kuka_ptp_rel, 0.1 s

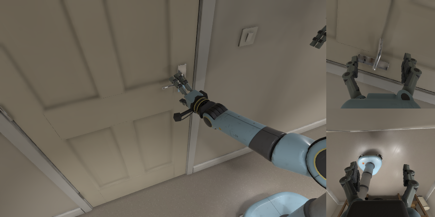R joints 29 0 86 0 -115 0, 516 -241 1100, 0 0 -100, 0 -100 0, 104. L joints -1 25 70 38 12 -88, 551 486 1031, 97 19 -14, 9 25 96, 104. Torso joints 704. Camera -3 720 1486, 70 -21 -68, -33 -94 -5

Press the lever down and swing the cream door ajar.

R: PTP_REL {A1 -0.02, A2 -0.01, A3 0.05, A4 -0.02, A5 -0.02, A6 0.00}
L: PTP_REL {A1 1.45, A2 -1.36, A3 -3.26, A4 -2.32, A5 4.14, A6 -1.95}
